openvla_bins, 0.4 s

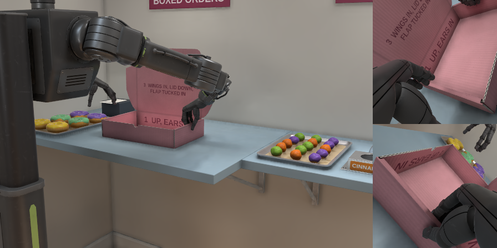R 14 12 1571, -5 97 24, -94 -13 32, 3, tips 13 30 104, 17 47 106, 3 46 105, -10 43 103, -23 43 91. L -336 -83 1669, 3 97 23, -91 12 -39, 81, tips 13 10 103, 18 -89 104, 4 -90 106, -11 -90 103, -23 -87 86. Base. Camera 1262, 0 -98 -22

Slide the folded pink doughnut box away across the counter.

128 128 128 128 128 128 0 127 128 128 128 128 128 128 129 129 128 127 127 129 127 128 127 128 128 128 128 128 255 128 128 128 128 128 128 128 128 128 128 128 128 128 128 128 165 146 128
